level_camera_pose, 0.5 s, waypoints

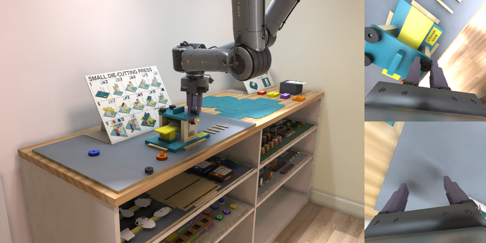R 51 411 1577, 0 100 -4, 3 -4 -100, 79. L 47 326 1202, 0 100 0, 96 0 -29, 24. Base. Camera 1307, 0 30 96, 100 0 0
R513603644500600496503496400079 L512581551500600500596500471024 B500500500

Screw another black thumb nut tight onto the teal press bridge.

L512582551500600500596500471035
